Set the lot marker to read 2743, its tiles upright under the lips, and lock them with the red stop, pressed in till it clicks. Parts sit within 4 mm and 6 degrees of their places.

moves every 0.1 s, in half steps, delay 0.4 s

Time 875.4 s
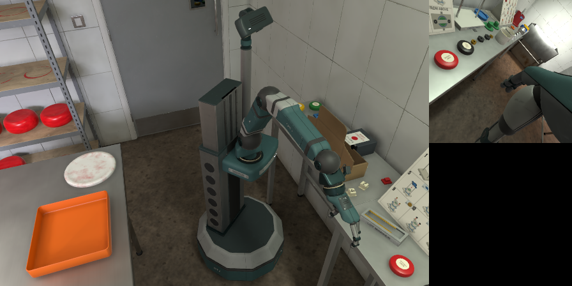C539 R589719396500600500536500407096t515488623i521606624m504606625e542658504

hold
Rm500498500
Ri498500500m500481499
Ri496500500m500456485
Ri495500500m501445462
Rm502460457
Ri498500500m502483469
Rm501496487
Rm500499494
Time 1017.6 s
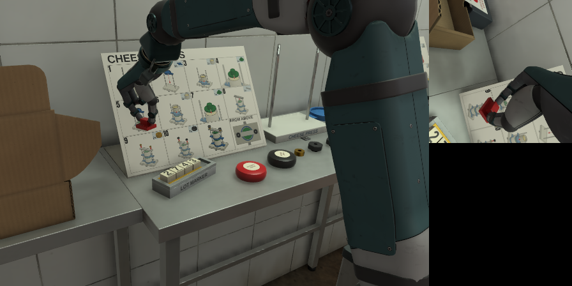C523 R470569439521595524414507550010t515528624i515562625m507544567e537503345

R575566534509498489500
R547566527
R525556515504500496500
R511532505
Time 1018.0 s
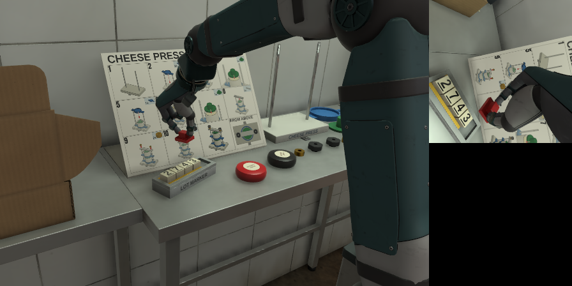C523 R489579446529591529414511550010t515528624i515562625m507544567e541502344

R506510503
hold
hold
R494502495500498500500
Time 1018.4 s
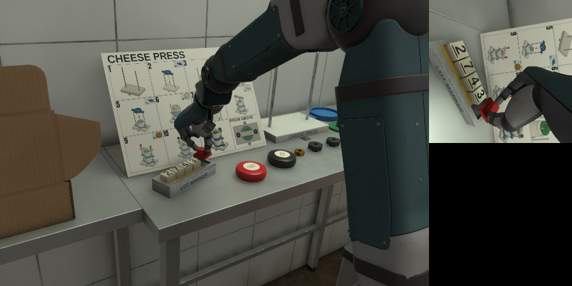C523 R496590450531589532414512550010t515528624i515562625m507544567e541503348

R491504491500496500500
R493506493
R496508498
R496506502
R494506501
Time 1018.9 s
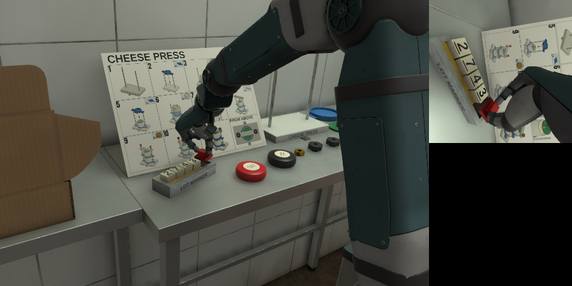C523 R495590449531589533414512549010t515528624i515562625m507544567e540503348

R496506498506500503500
R501510494513498506500
R502508496515500508500
R502508500515500508500
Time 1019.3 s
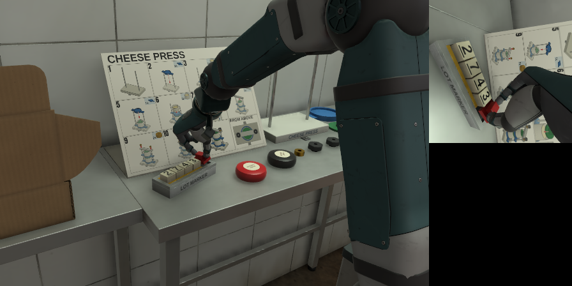C523 R494592449531589533413512549010t515528624i515562625m507544567e540503348

R506506501519500508500
R508506499521500510500
R506504499515502508500
hold
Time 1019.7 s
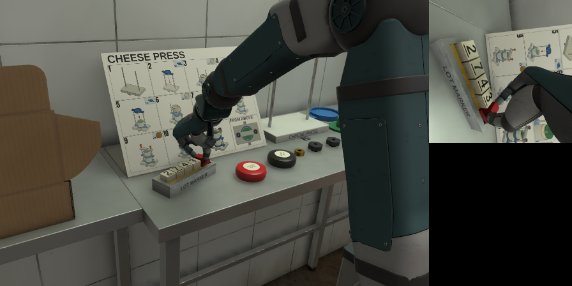C523 R494593448527587540413505549010t515528624i515562625m507544567e541502346

R502502502
hold
hold
hold
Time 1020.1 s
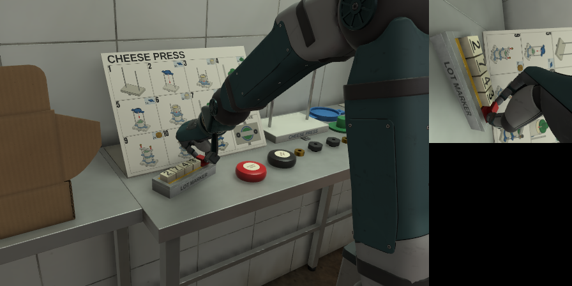C523 R495594449523583550413494550010t515528624i515561625m507544567e542502344

R500502500t500511497i501490497m500500502
R500504500t502522493i504480492m500500501
R500508500t503531488i506471486m500500499
R500512500m500500497
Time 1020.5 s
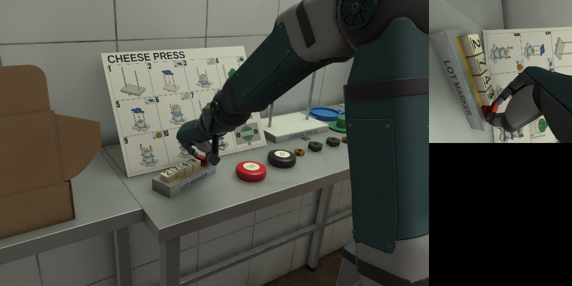C523 R496594449523583550413494550010t515528624i515562625m507544567e542502344

R498516500i505471486
R498518500m500500497
R498520500m500501498
hold
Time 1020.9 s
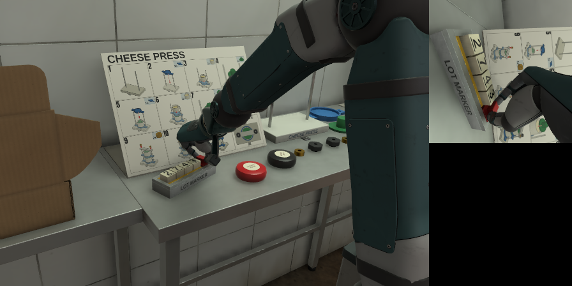C523 R496595449523583550413494550007t515530623i516561625m507544567e542502345

R498510502
R498502502
R498498502
R498494500
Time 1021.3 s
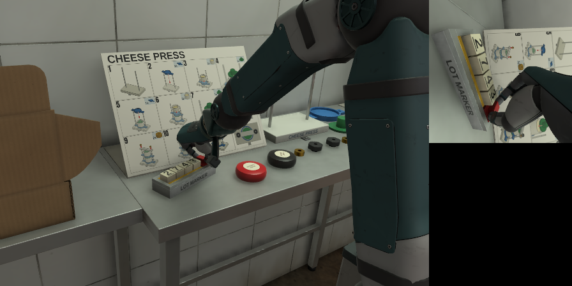C523 R496595449523583551413493550007t514530623i516561625m507545563e542502345

hold
hold
R498498500t502523492i504478491
R500500500t500508498i501492498
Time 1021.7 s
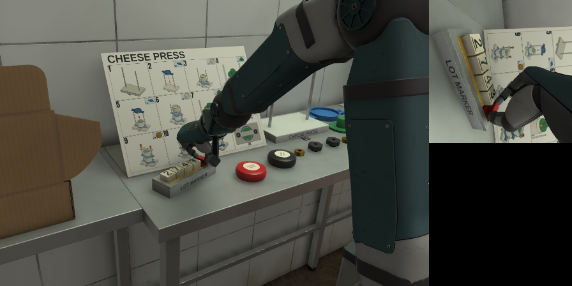C523 R496595449523583550413494550008t515530624i516561625m507545563e542502344

Rt500499500i499501500
R498500498t499497500i497503500
R498496500t499495500i499505500
R498490500t499484500i499518500m500499505
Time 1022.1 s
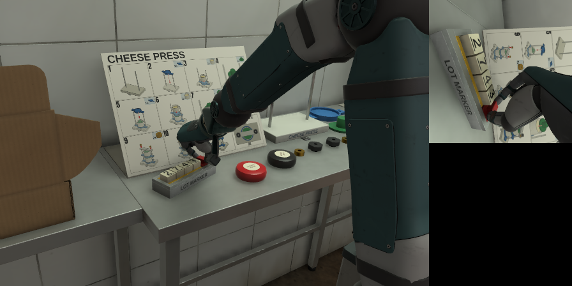C523 R496594449523583550414494550008t517530624i519561625m507545563e542502345

R500476500m499500506
R500460498t500490500i499511500m499500506
R505444491t500497500m500500505
R508434481m500499505
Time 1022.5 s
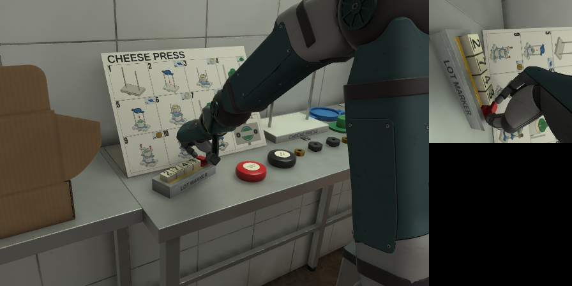C523 R495594449523583550413494550019t515522624i516569626m507545564e542502344

R513440473
R513452471
R508474481
hold
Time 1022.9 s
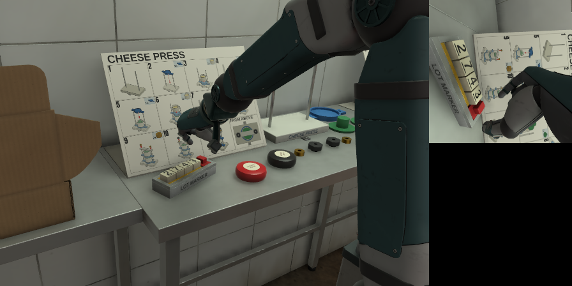C523 R496583447523583550413494550034t515513624i515580626m506544572e545500338

hold
R500500502
hold
hold
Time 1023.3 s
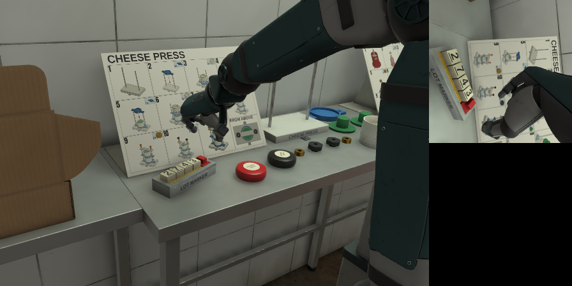C523 R498577443523583550413494550034t515513624i515580626m506544574e548499332

hold
hold
hold
hold
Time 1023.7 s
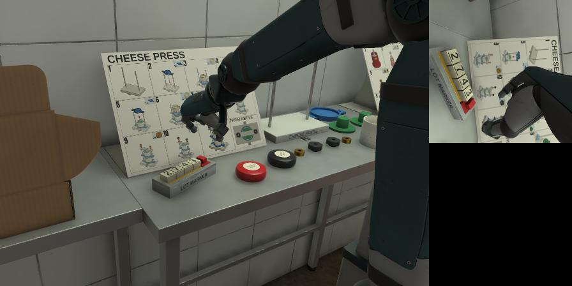C523 R498577443523583550413494550034t515513624i515580626m506544574e548499332

hold
hold
hold
hold
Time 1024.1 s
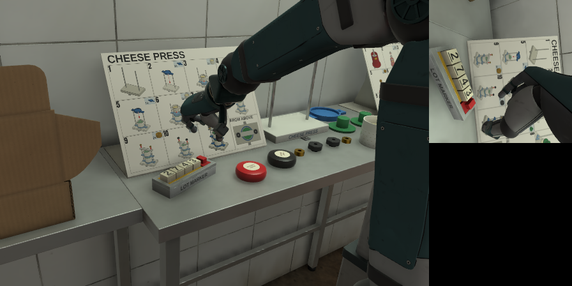C523 R498577443523583550413494550034t515513624i515580626m506544574e548499332

hold
hold
hold
hold
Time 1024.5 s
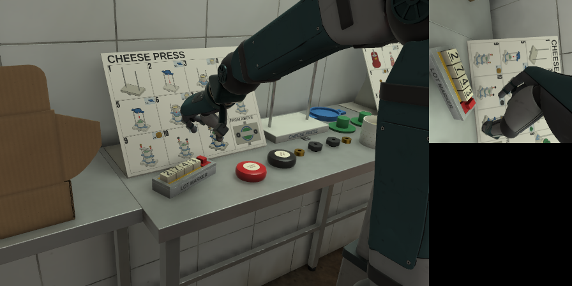C523 R498577443523583550413494550034t515513624i515580626m506544574e548499332

done
